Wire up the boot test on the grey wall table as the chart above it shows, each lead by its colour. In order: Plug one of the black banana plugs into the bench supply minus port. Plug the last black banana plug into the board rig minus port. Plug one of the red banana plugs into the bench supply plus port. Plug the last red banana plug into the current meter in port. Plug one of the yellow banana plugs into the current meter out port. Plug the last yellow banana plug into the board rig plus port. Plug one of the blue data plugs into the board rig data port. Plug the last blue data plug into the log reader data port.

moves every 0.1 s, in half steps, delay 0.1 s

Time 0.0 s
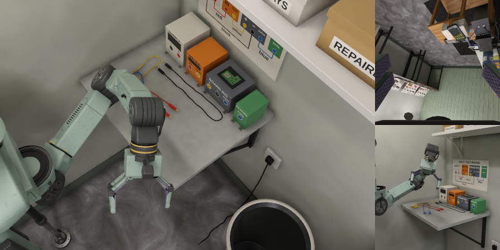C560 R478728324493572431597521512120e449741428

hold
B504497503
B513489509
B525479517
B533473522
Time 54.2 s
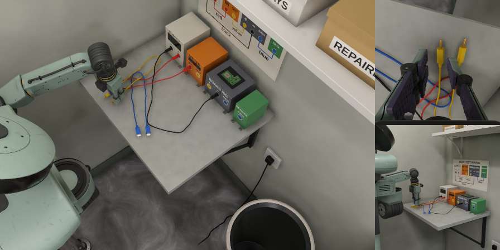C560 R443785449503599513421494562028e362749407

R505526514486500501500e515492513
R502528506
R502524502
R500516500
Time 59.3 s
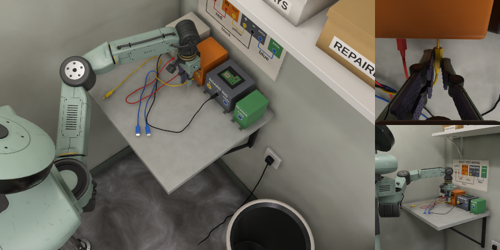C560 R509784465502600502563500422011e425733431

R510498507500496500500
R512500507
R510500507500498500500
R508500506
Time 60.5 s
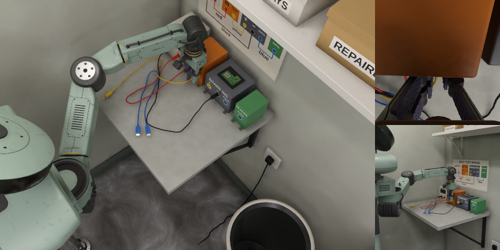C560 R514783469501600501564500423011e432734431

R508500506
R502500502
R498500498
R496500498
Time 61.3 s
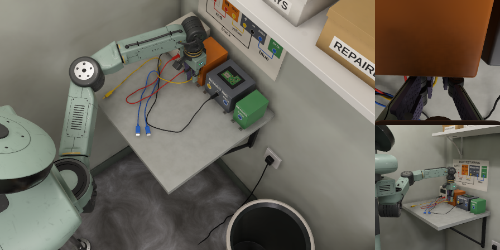C560 R515783469503600502564500423011e431734431

hold
hold
hold
hold
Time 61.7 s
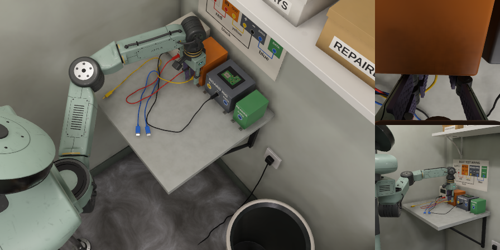C560 R514784468503600501564499423028e431734431

R498494500
R498484498
R492472494
R483458487
R471458482502508500500e469472490
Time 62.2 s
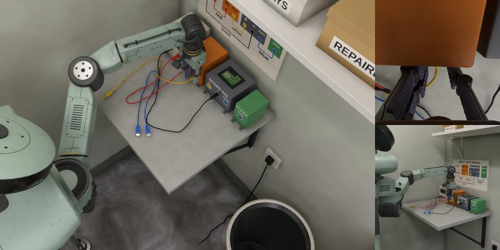C560 R514781468503600501564499423028e431733430

R463468478504518500500e455474489
R451484479506536502500e442486493
R443494483510554503500e434496494
R437500482512568505500e424498490
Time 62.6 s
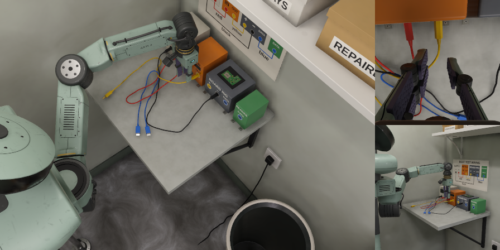C560 R506774464503600504554502416028e422729429

R431502480514576507500
R427500480513580511500
R427500480513580511500e423510484
R429500482513578513500e425510480
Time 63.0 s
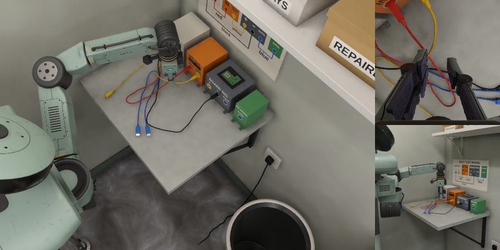C560 R492774460503599513504513401028e405729426

R429500480515578515500e425512476
R429500480515578517500e427514474
R427500480515578519500e428516470
R427500482515578521500e430518468
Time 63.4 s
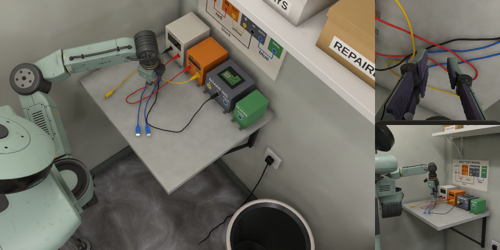C560 R477774456504597522449521416028e389732421

R429500482515576523500e432518464
R429500480513576525500e434522462
R427500480514576527500e432526458
R429500480514576527500e435526454
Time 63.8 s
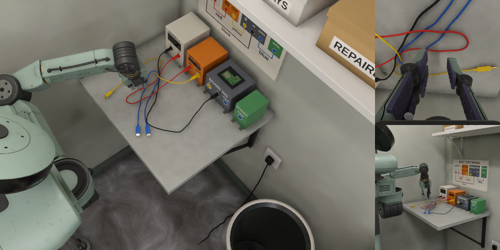C560 R464774452503595530414518452028e374736414

R429500480514576529500e435524448
R429504480514574531500
R427508482516574533500
R431514482514570533500
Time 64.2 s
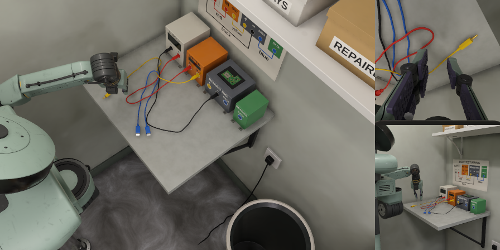C560 R447774448504592539401499512028e360742403

R437520482514562533500e447538439
R449522485510550527500e459528444
R463516490507536520500e472534464
R480508495503520512500e487534489
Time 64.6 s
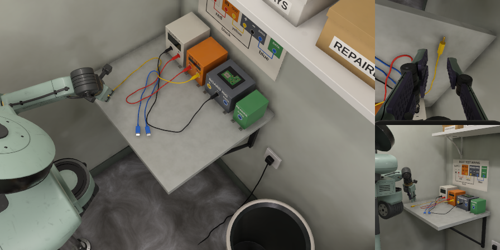C560 R434777444504588547418476552028e349750391

hold
hold
R500500500500500500500
hold
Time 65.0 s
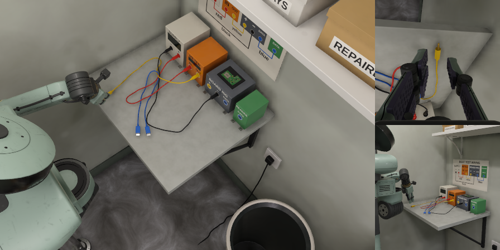C560 R432778443504588548424471559028e348755390

hold
R504504508492500500500
R505512518484500501500
R512524535468500502500e532478544
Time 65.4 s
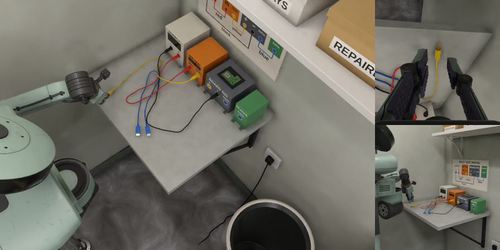C560 R432779444504588547424472559028e348755390

R515532547456500503500e541458552
R517534553450500505500e552460563
R517534551452500505500e560480570
R514532539464500504500
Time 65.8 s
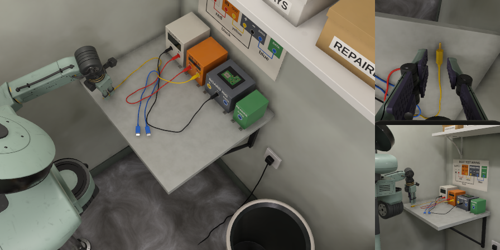C560 R435784453502598519425488565028e357749401

R508528527478500501500
R503526512490500499500
R500524504
R500522500
